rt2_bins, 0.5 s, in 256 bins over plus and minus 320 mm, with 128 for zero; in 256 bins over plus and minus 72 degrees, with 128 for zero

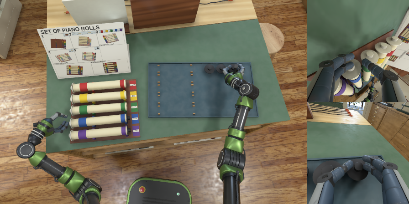R 898 -320 50, 84 -18 -51, -4 -96 27, 22, tips 0 -20 146, 12 19 147, -12 20 147. L 492 552 50, 54 -39 -75, 81 0 59, 18, tips 0 18 145, 12 -17 146, -12 -17 147. Base. Camera 290 58 1194, 29 4 -95, 11 -99 0

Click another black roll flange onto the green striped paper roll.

0 128 128 128 128 128 128 231 128 128 128 128 125 128 128 128 128 128 128 128 128 128 128 220 128 128 128 128 128 128 128 129 128 128 128 128
